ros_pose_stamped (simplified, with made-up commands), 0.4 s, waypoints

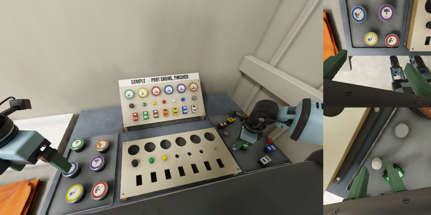R 334 -428 919, 1 0 -100, 71 -71 1, 34. L 286 250 1120, -1 0 -100, -24 -97 1, 110. Base. Head -11 44. Camera 114 -16 1432, 71 -14 -69, -20 -98 0
right_pose: {position: {x: 0.3336, y: -0.4275, z: 0.9191}, orientation: {x: 0.923, y: 0.384, z: 0.004, w: 0.001}}
right_gripper: {position: 0.0339}
left_pose: {position: {x: 0.2862, y: 0.2498, z: 1.1202}, orientation: {x: 0.993, y: -0.120, z: -0.003, w: 0.002}}
left_gripper: {position: 0.1100}
base: {forward: 0.0000, left: 0.0000, turn_left: 0.000}
head: {pan: -0.200, tilt: 0.762}

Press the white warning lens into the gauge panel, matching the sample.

right_pose: {position: {x: 0.3325, y: -0.4275, z: 0.8934}, orientation: {x: 0.924, y: 0.384, z: 0.004, w: 0.001}}
left_pose: {position: {x: 0.2863, y: 0.2497, z: 1.1200}, orientation: {x: 0.993, y: -0.120, z: -0.003, w: 0.002}}
base: {forward: 0.0001, left: 0.0001, turn_left: 0.000}
head: {pan: -0.200, tilt: 0.761}
